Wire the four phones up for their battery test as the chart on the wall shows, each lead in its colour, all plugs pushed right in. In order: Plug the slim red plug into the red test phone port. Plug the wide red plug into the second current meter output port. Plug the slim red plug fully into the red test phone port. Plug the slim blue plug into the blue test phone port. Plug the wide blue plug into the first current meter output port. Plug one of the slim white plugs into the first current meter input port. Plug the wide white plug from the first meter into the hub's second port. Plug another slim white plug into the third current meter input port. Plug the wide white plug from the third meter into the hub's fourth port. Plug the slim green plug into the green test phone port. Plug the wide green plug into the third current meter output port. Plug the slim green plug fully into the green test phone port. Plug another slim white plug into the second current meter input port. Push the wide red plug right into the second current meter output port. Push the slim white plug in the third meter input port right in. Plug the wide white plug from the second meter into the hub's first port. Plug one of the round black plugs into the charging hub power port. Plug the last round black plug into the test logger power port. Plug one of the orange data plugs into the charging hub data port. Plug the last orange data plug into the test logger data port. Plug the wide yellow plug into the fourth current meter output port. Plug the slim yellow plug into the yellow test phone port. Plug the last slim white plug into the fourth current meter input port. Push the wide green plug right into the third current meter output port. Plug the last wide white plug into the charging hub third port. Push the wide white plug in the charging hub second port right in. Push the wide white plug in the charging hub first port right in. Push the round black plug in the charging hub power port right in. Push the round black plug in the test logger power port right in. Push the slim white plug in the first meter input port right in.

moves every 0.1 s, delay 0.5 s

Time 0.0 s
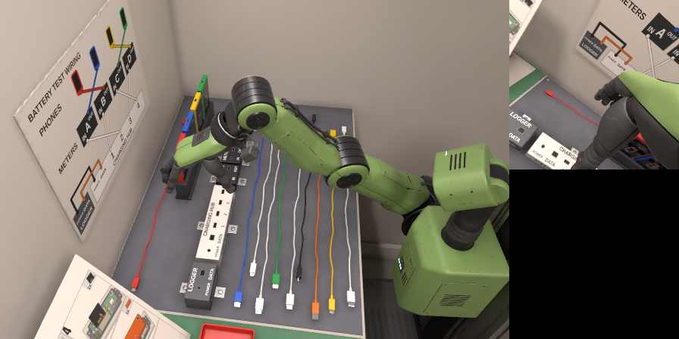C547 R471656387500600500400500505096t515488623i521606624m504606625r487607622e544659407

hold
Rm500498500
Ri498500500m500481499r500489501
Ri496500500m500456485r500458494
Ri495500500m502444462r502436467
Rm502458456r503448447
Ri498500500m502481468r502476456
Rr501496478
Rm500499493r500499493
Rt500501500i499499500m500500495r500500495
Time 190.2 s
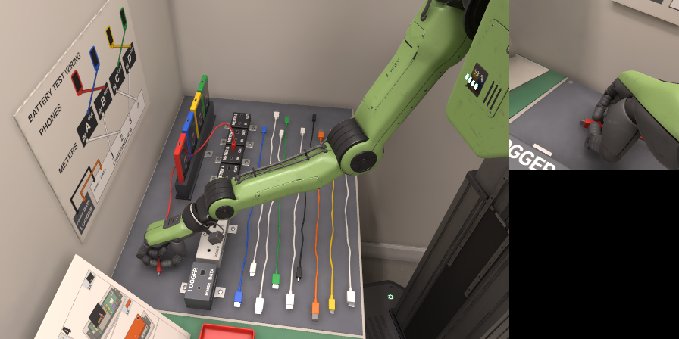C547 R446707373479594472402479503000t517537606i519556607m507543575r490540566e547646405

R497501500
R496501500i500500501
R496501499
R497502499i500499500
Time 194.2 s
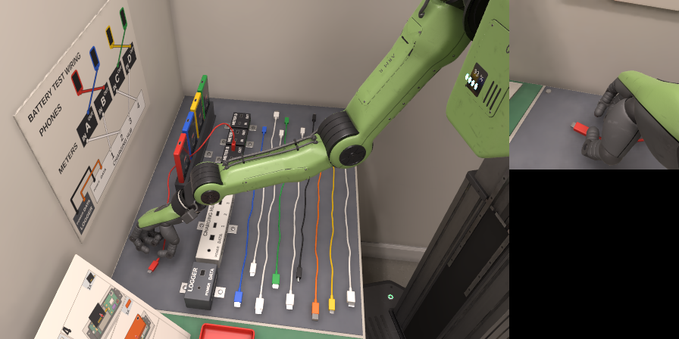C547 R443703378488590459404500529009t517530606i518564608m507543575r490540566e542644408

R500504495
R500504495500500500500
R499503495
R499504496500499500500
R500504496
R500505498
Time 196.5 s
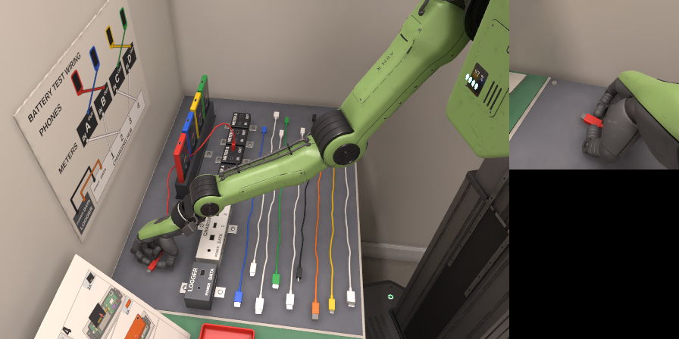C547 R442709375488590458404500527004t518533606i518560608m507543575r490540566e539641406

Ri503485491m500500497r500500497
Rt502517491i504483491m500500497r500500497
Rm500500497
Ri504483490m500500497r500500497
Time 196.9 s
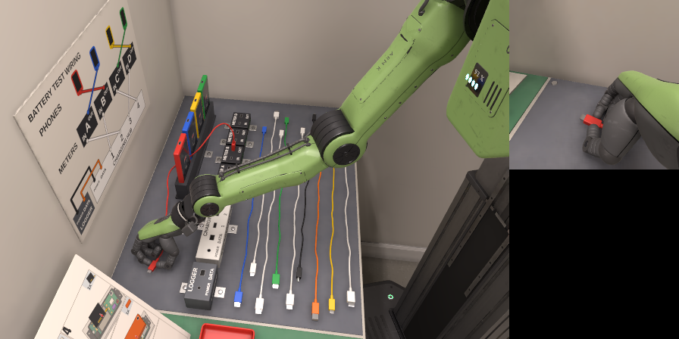C547 R442709375488590458404500527002t518533606i518558607m507543574r490540566e539641406

R501501500500500500500m500500497
R499493501500500503500t502517489m500500497r500501497
R495481503501499507500
R489464509504496513500t501514492i503487492m500500497r500501498
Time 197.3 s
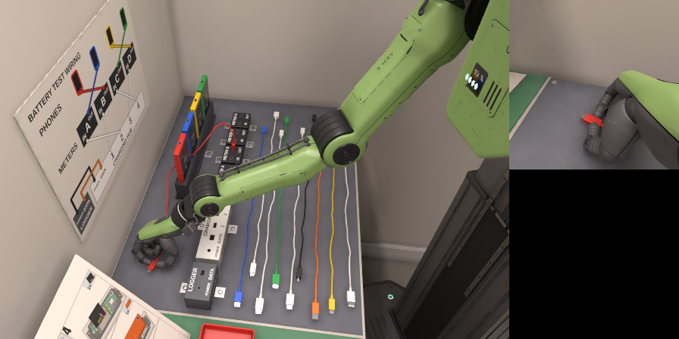C547 R442710375488590458404500527001t518535606i519558607m507543570r490540562e539641406

R486452515508494518500t500509495i502491495m500500497r500501498
R487447520512493519500m500501498
R489447524514493519500t500510494i502490494m500501499r500501499
R492448527517493519500t501512493i502488493m500502499r500502499
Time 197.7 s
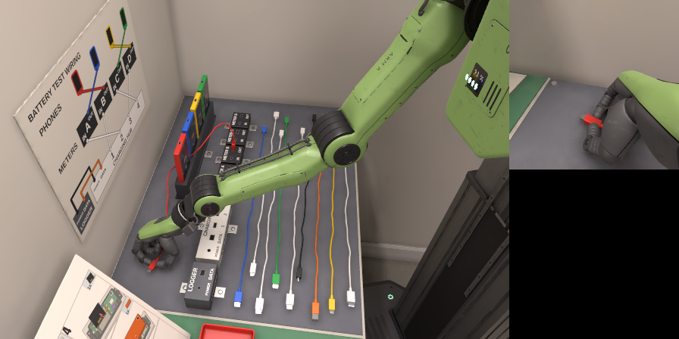C547 R442709375487590458404499527001t518534606i518557608m507543566r490540559e540642406

R497450528518493519500t501514492i502487491
R502452530520494518500t501516491i503485490
R506455531521494517500t502517490i503484489
R510459531522495516500
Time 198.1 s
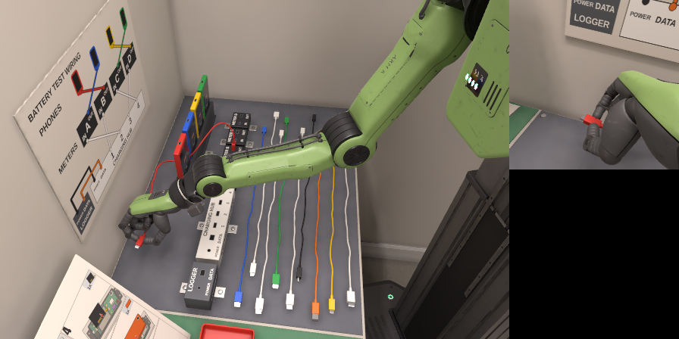C547 R436690381469589466405474518001t518534606i519557608m507544563r490542556e546646410

R514464532523495514500i502483489
R519470533524496512500
R523477534525496511500
R528488535525495508500
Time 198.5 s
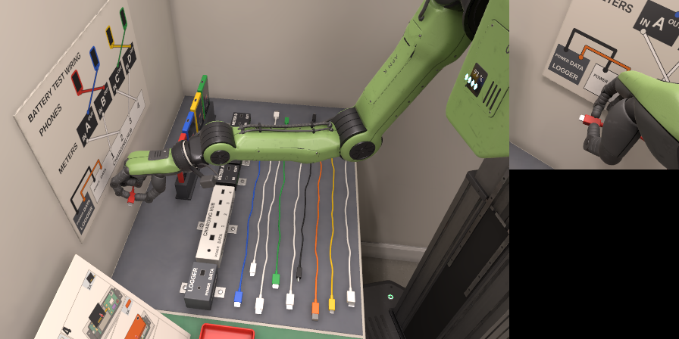C547 R434668394448584485415447498001t518535606i521557608m507546562r490544555e551649418

R533498537526495505500
R535511538524495500500
R535523537520496495500
R533532536516497492500t502516491i503485490
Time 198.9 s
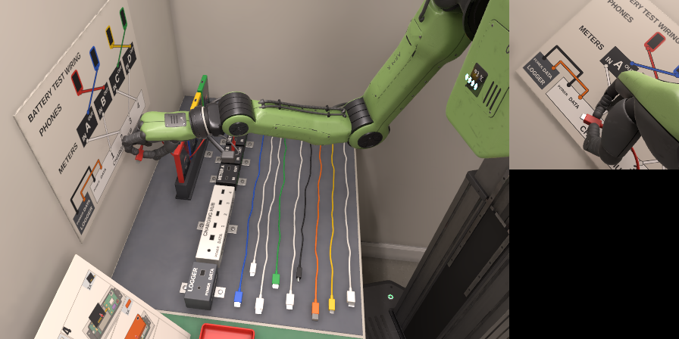C547 R439652409431572508429436471002t518534606i519557608m507546562r490544555e558650430

R530534534512498491500t501512494i502489493
R524529526508499492500t501507496i501493495
R516520517505500494500
R508510509
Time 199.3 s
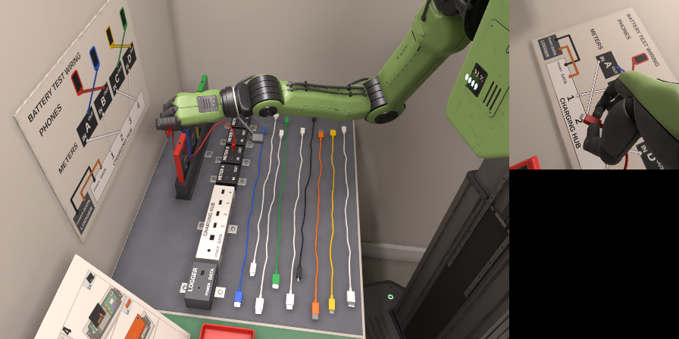C547 R453650425425560527437447444002t518534606i519557608m507546562r490544555e572648449

R503504503501501498500i501492496
hold
hold
hold
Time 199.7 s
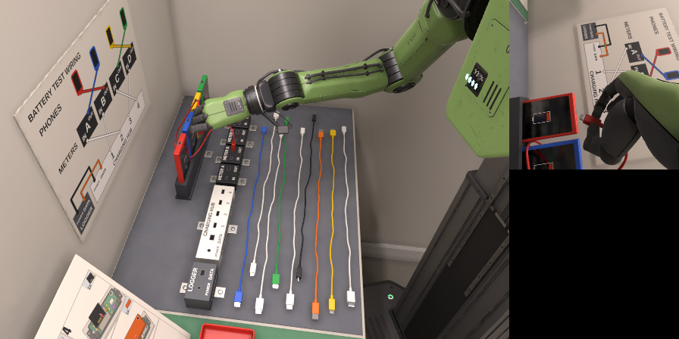C547 R466663439431563536434466433002t518534606i520557608m507546562r490544555e582640466

hold
R500499499
hold
hold
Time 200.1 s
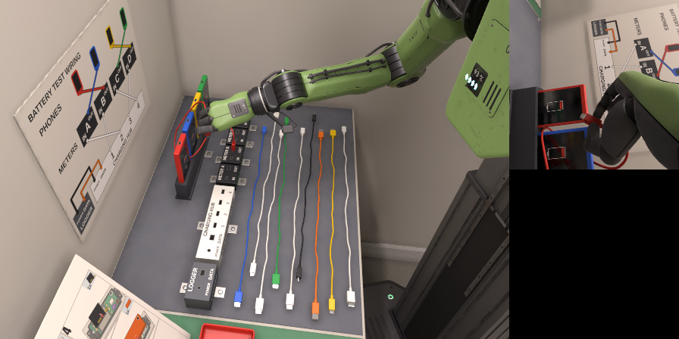C547 R468666442434565538433470432002t518534606i518557607m507546562r490544555e584639468

hold
R500498500
R500493500e500493500
R500485500e500485500
R500478499e500479501
R500473499e499477503
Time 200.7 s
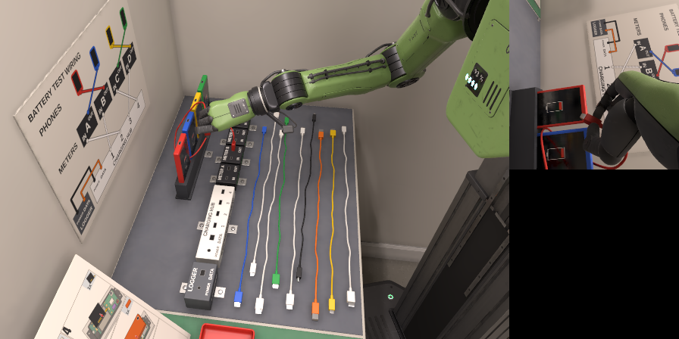C547 R468666441434565538433470433002t518534606i518557607m507546562r490544555e584639467

R500475500e499477502
R500479500e500478501
R500481500e501480500
R500480499e500480500
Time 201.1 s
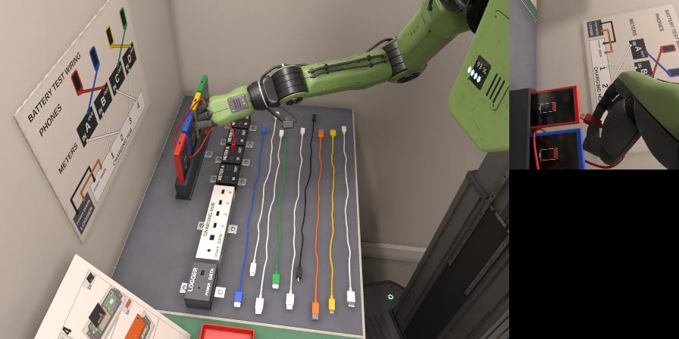C547 R468661442434565538433470433002t518534606i518557607m507546562r490544555e584636468

R500480499e500480500
R500483500e501481498
R499491500e501487497
hold
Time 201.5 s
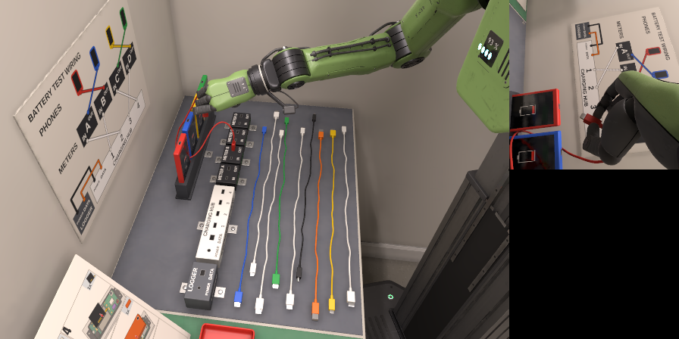C547 R468651441434565538433470433002t518534606i518557607m507546562r490544555e583626468

hold
R500499500
hold
hold
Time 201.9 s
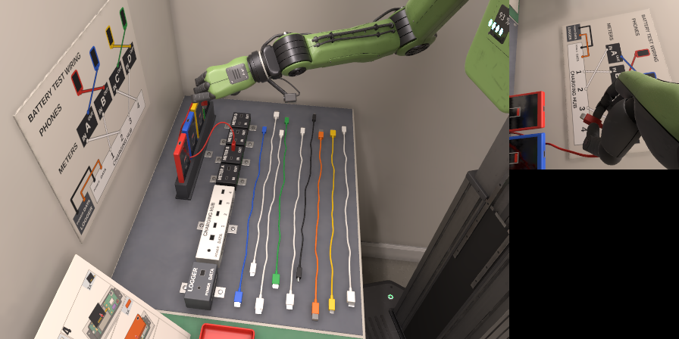C547 R468643441434565538433470433002t518534606i518557607m507546562r490544555e584618468

B500500506
B500500520
R500500499 B500500538
R499500498 B500500553
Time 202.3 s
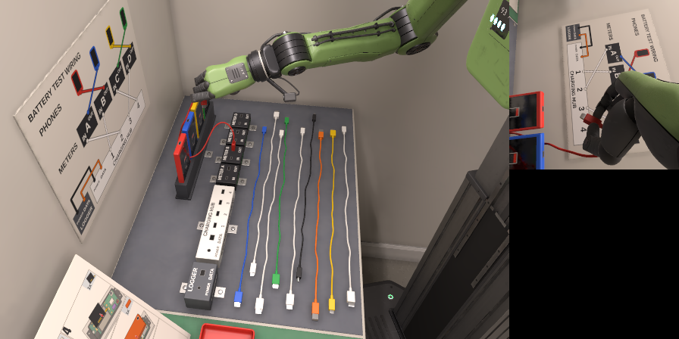C547 R468644441434565538433470433002t518534606i518557607m507546562r490544555e584617467

B500500563
R499499498 B500500567
B500500564
B500500555
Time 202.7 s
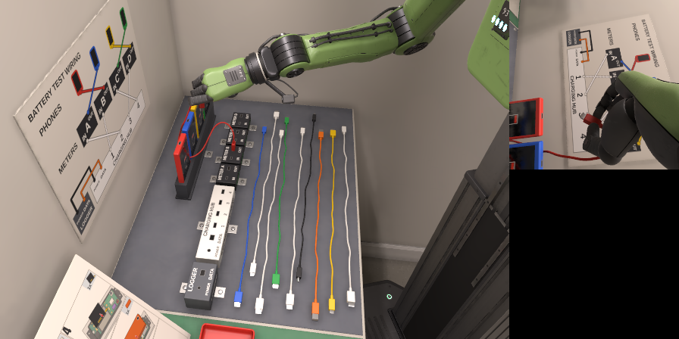C547 R466643436432565535435470430002t518534606i518557607m507546562r490544555e582617467

B500500542
R501500501 B500500526
hold
R501500502
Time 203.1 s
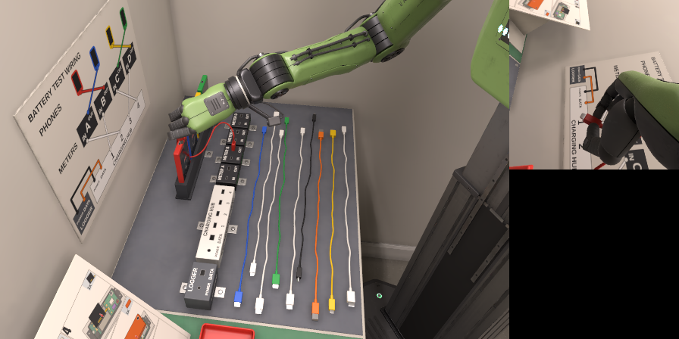C547 R458643408427565522449470419002t519534606i518557607m507546562r490544555e567617460

hold
hold
hold
hold
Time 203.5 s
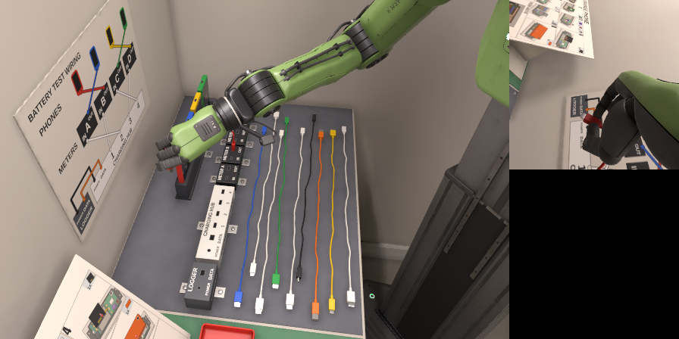C547 R455644392425565514458470414002t519534606i518557607m507546562r490544555e556617454

R504506492
R508513485502498501500
R514524488509495504500
R517532500516491506500
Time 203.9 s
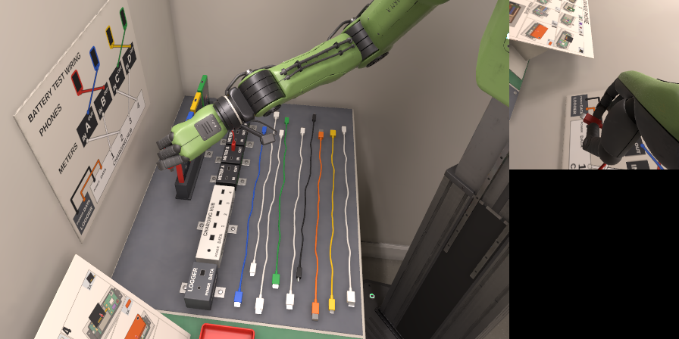C547 R455644393425565514458470414002t519534606i518557607m507546562r490544555e556617455

R514532526520489507500
R508523549521487507500
R502513560520486506500
R497505559518486504500
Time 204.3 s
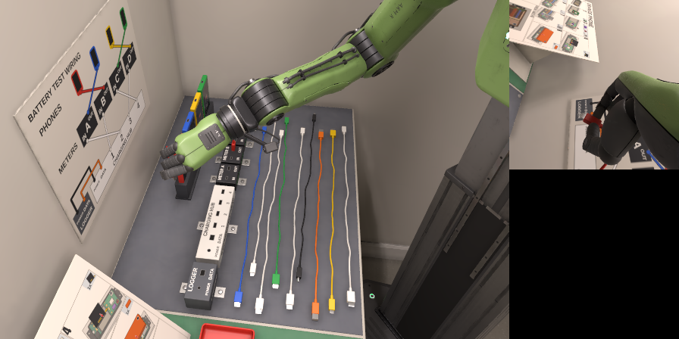C547 R457647389424563514460472413002t519534606i518557607m507546562r490544555e559620450

R493497553517486503500
R489491546515487502500t499507497
R481488542510489501500
R476489539505494500500
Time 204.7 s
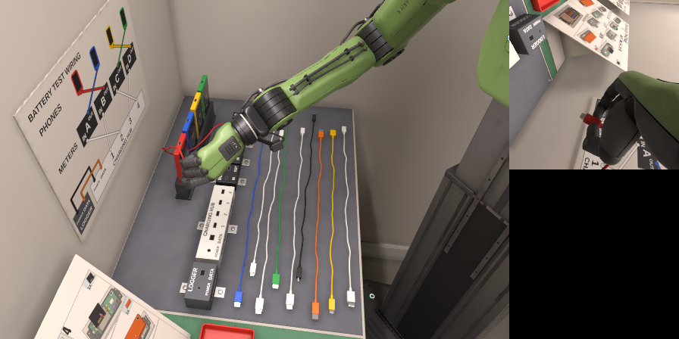C547 R462658402415550517478496403002t519534606i518557607m507546562r490544555e564617456

R481496524499500500500
R490503507495505500500
R497504499495505500500
hold
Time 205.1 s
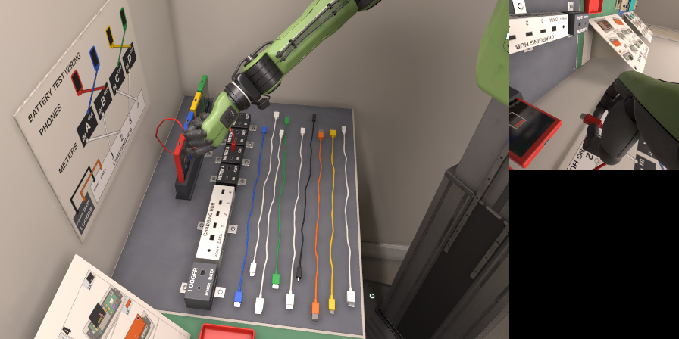C547 R458656424410543510498518402002t518534606i518557608m507546562r490544555e555595476

hold
hold
hold
hold
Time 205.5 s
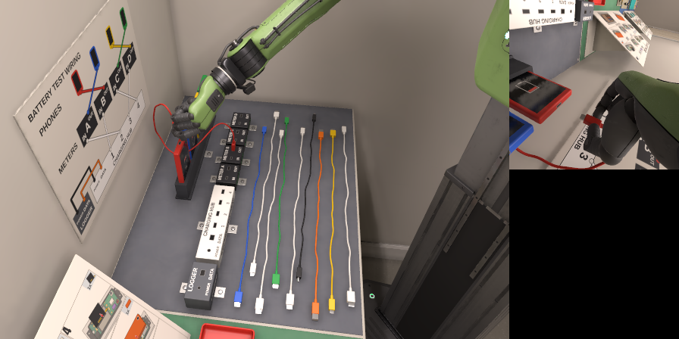C547 R452656433411544509497516401002t518534606i518557608m507546562r490544555e549588479

hold
hold
hold
R500506501495496505500
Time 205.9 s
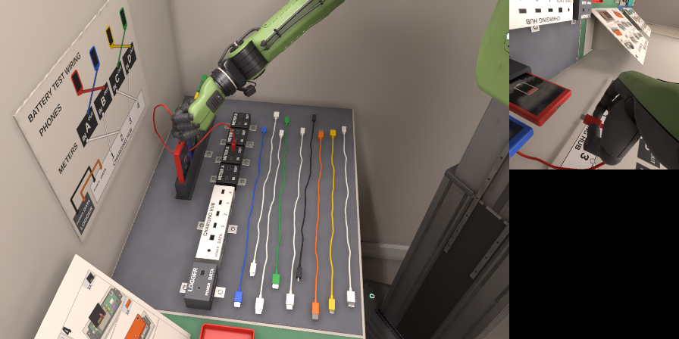C547 R451656432411544510497515401002t518534606i518557608m507546562r490544555e549590478

R501511503491493509500t501508496i502491495
R503513503493496508500t501509495i502490494
R502512501497500505500t501508496i502491495
R501511499499502502500
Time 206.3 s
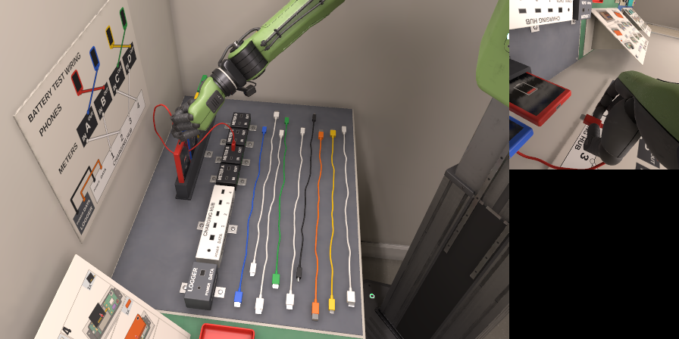C547 R452656432411544510497515401002t518534606i518557608m507546562r490544555e549590478

R500509499499503501500
R500506500500502501500
R500503500
R500501500
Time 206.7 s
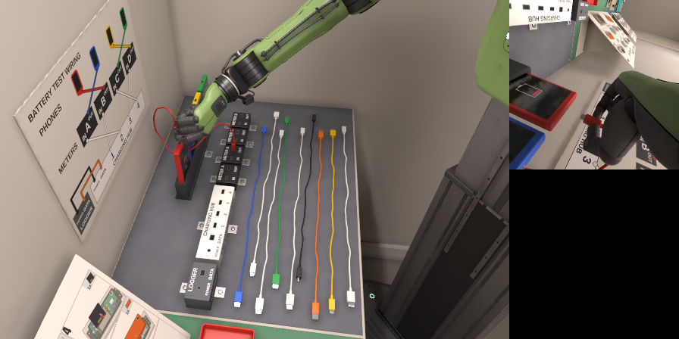C547 R452660433406535501502506400002t518534606i518557608m507546562r490544555e552596474

hold
hold
R500502499499500501500
R501504499499500502500
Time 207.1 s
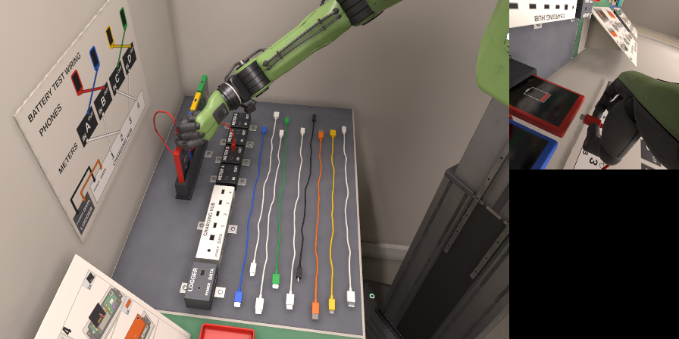C547 R452663433406533503499505400002t518534606i519557608m507546562r490544555e554601471

R501504500499500502500
R500502500
R499501499
R498501499500501501500
R498501499
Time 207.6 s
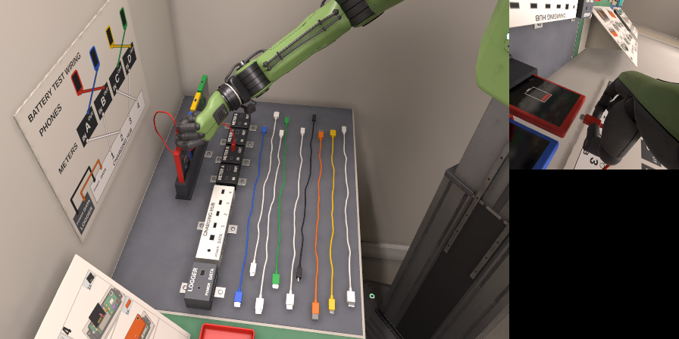C547 R452663433406533503498505400002t518534606i519557608m507546562r490544555e554602470

hold
R502500501500499499500t502510495i502489493
R505500502t502513494i502487492
R504501502500499499500t502514492i502486490
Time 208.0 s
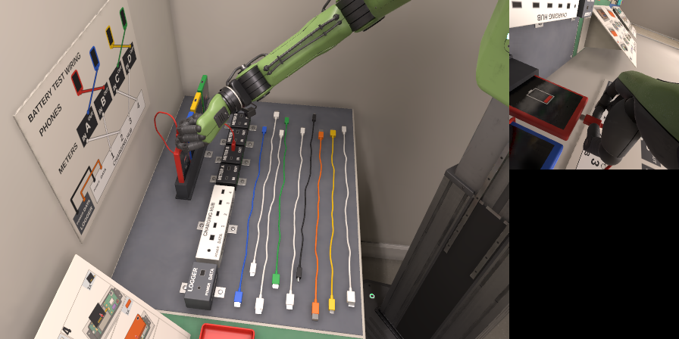C547 R452664433405531503498504400002t518534606i519557608m507546562r490544555e555604469

Rt502516491i500484489
R499501500t503516492i502485490
R497501499500501501500t502513493i503488492
R498502499t502508496i502491495
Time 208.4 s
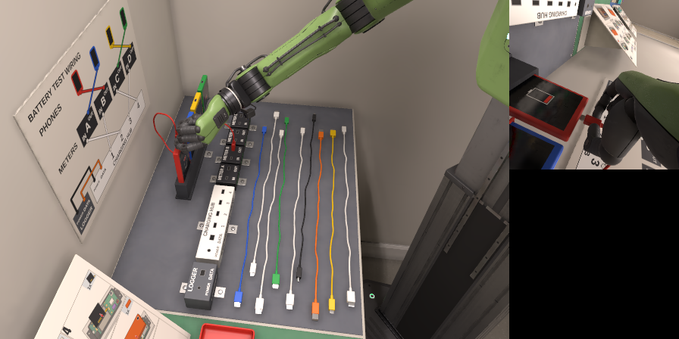C547 R452664433405530503498504400002t518534606i520557608m507546562r490544555e555604469

R500503499t502510495i502490494
Rt502513493i503488492
Rt502515492i502486491
Rt503517491i504484490
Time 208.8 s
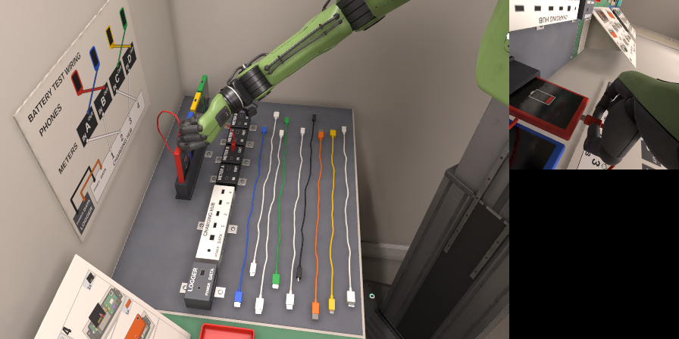C547 R453665433405531502499504400002t518534606i519557608m507546562r490544555e555604469

Rt503519489i504483488
Ri503482487
Ri504482487
hold
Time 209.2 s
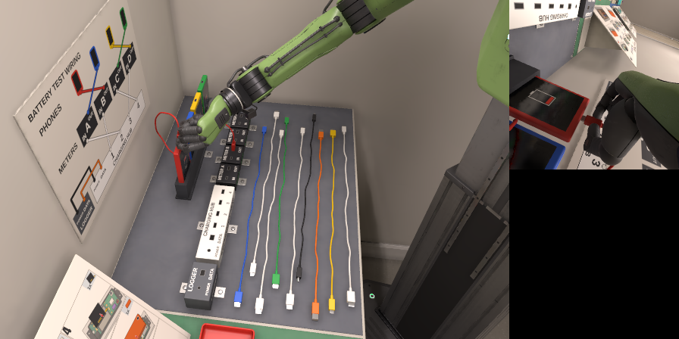C547 R452665433405530503498504400002t517534606i518557608m507546562r490544555e555605468

hold
hold
R500501501
R500501500
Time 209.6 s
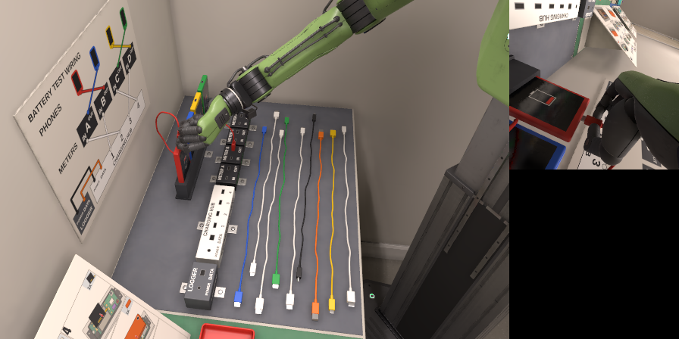C547 R452665433405530503498504400002t517534606i519557608m507546562r490544555e555605468

hold
R499502499
R498502500500501501500
R498502501
R500502503500500500500
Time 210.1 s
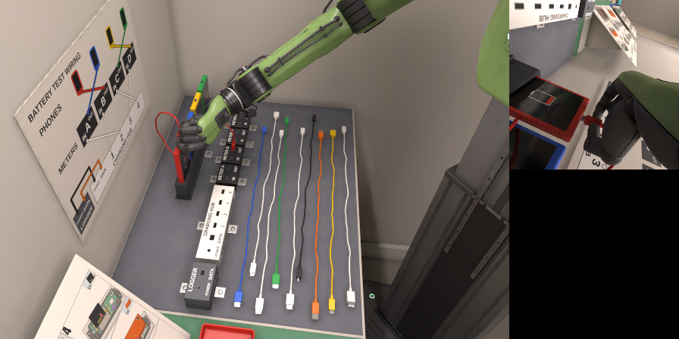C547 R452665433405530503498504400002t518534606i519557608m507546562r490544555e555604469

R501502503500500499500
R502502502500500498500
R501502500500500499500
R500503500500500501500
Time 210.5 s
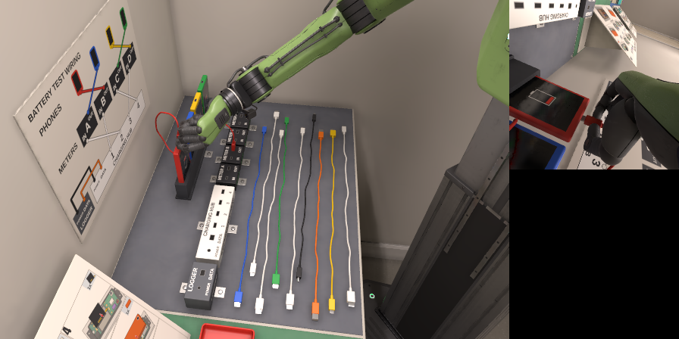C547 R452665433405530503498504400002t517534606i519557608m507546562r490544555e555605468

R499503500
hold
hold
hold
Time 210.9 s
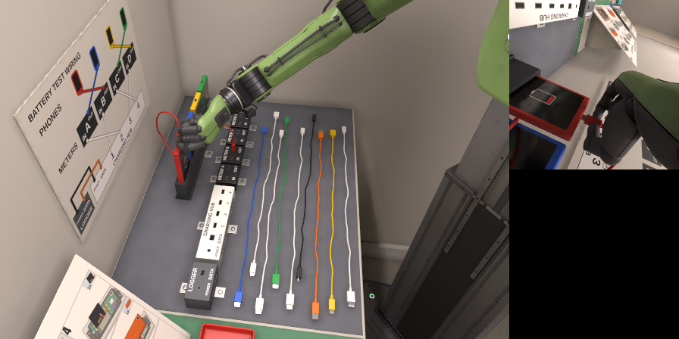C547 R452665433405531503498504400002t518534606i519557608m507546562r490544555e555604469

R500502501
R500502500500500499500
R501502499
R499502499500501500500
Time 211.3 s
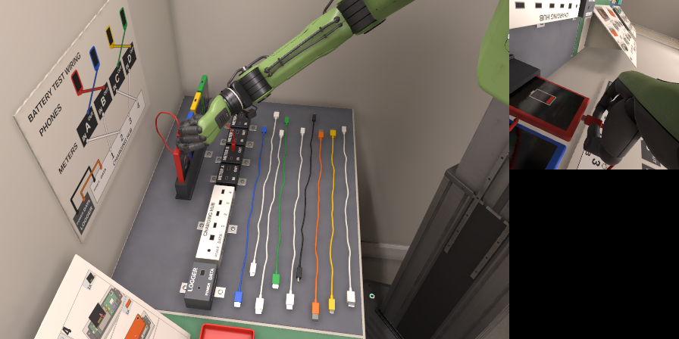C547 R452665433405530503498504400002t518534606i519557608m507546562r490544555e555605468

R498502500500501501500
R498502502
R500502503500500500500
R501502503500500499500
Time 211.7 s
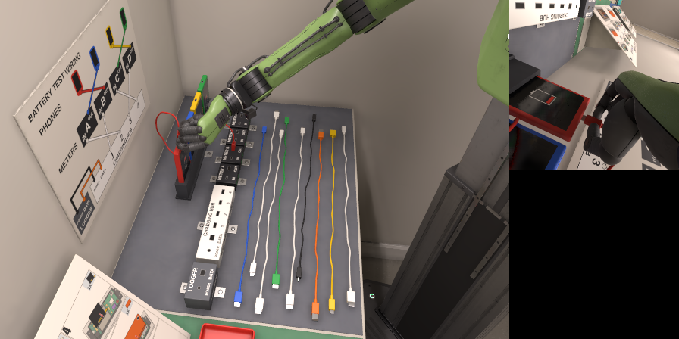C547 R452665433405530503498504400002t518534606i519557608m507546562r490544555e555605468

R502503502
R501503501
R500503500
hold
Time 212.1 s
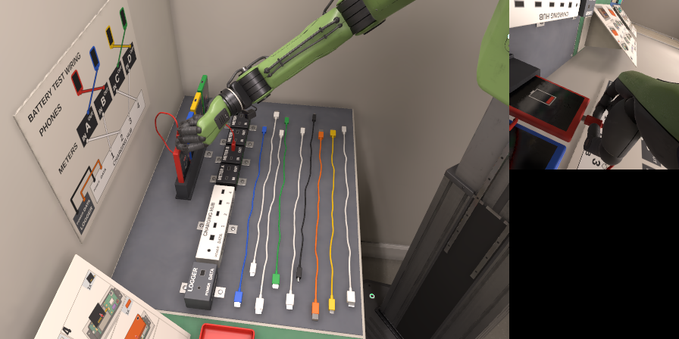C547 R452665433405530503497504400002t517534606i519557608m507546562r490544555e555605468

hold
hold
R501504501t504519488
R501504502
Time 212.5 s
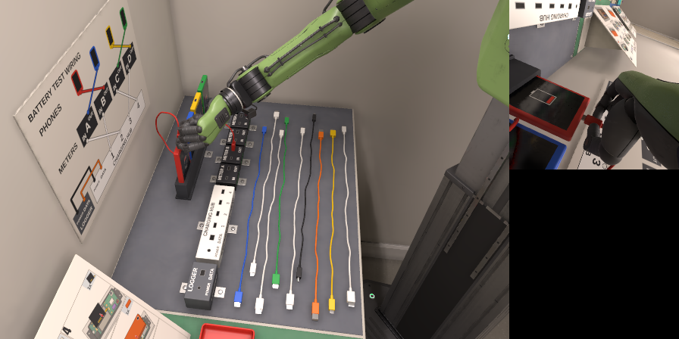C547 R452665433405530503498504400002t518534606i519557608m507546562r490544555e555605468

R501504502
R502504502
R503504502500500499500
R503504502
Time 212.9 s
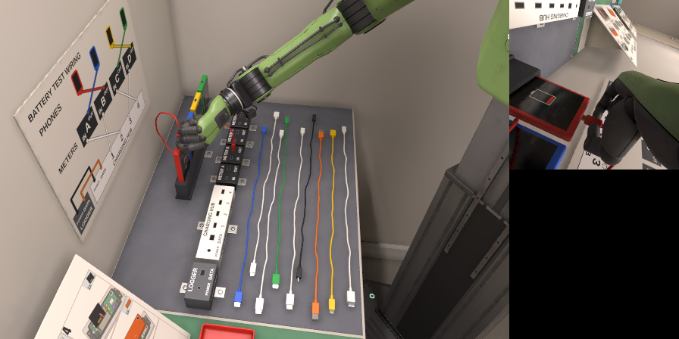C547 R452665433405530503498504400002t518534606i519557608m507546562r490544555e555605468

R502505503
hold
R499505503500501500500
R498505503500501501500
